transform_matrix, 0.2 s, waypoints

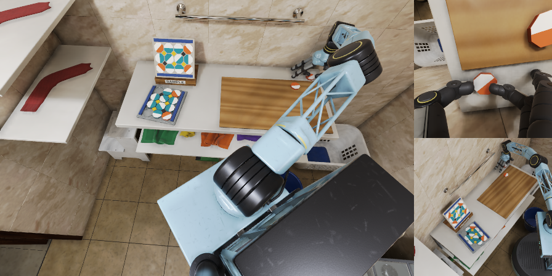R 397 -850 11, 2 3 -100, 73 68 3, 28, tips 0 -29 158, 30 106 171, 0 22 159, -30 114 166. Camera -5 167 854, 40 -26 -88, -55 -84 0
matrix: -0.684 0.730 0.020 0.397 0.730 0.683 0.029 -0.850 0.007 0.035 -0.999 0.011; gripper: 0.028; thumb: 0.000 -0.029 0.158; index: 0.030 0.106 0.171; middle: 0.000 0.022 0.159; ring: -0.030 0.114 0.166

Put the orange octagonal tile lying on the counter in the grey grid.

matrix: -0.684 0.729 0.020 0.397 0.729 0.684 0.029 -0.850 0.007 0.035 -0.999 0.011; gripper: 0.020; thumb: 0.000 -0.025 0.157; index: 0.030 0.106 0.170; middle: 0.000 0.018 0.159
